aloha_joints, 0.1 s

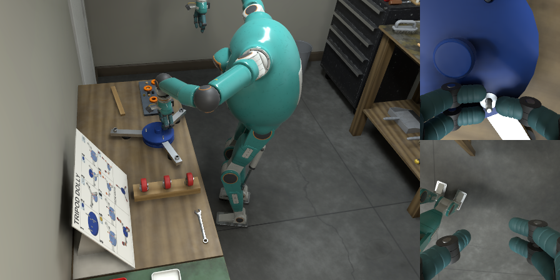R joints 71 97 -41 131 -68 96 -62, 307 -310 210, 0 0 -100, 47 -88 0, 40, tips 0 -29 145, 12 28 146, -12 28 146. L joints 69 87 -73 122 -93 72 -4, 369 319 32, 1 -3 -100, 56 -83 3, 8, tips 0 14 129, 12 -12 130, -12 -12 130. Torso joints 482. Base. Camera 46 1694 1187, 6 -75 -66, -99 -13 5
[1.210, 1.514, -1.270, 2.124, -1.617, 1.249, -0.074, 0.07, 0.000, 0.014, 0.129, 0.012, -0.012, 0.130, -0.012, -0.012, 0.130, 1.233, 1.692, -0.711, 2.287, -1.195, 1.669, -1.083, 0.31, 0.000, -0.029, 0.145, 0.012, 0.028, 0.146, -0.012, 0.028, 0.146, 0.482, 0.000, 0.000, 0.000]

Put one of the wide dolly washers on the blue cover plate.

[1.210, 1.514, -1.270, 2.124, -1.617, 1.248, -0.074, 0.03, 0.000, 0.013, 0.128, 0.012, -0.011, 0.130, -0.012, -0.011, 0.130, 1.234, 1.693, -0.711, 2.288, -1.194, 1.669, -1.083, 0.31, 0.000, -0.029, 0.145, 0.012, 0.027, 0.146, -0.012, 0.028, 0.146, 0.481, 0.000, 0.000, 0.000]
